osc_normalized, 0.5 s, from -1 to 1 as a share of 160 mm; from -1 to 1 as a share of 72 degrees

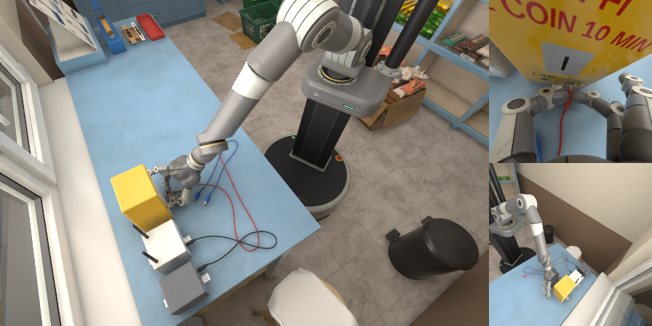R 722 -315 793, 54 -40 -74, -39 -90 21, 3, tips 0 -16 160, 30 95 176, 0 11 158, -30 95 176. Camera 896 117 1561, -46 -30 -84, -53 85 0

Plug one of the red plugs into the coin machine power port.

[-0.026, 0.016, 0.002, 0.000, 0.000, 0.000, 1.00, 0.000, -0.031, 0.025, 0.000, 0.000, 0.004, 0.000, 0.056, 0.038, 0.000, -0.004, 0.003]
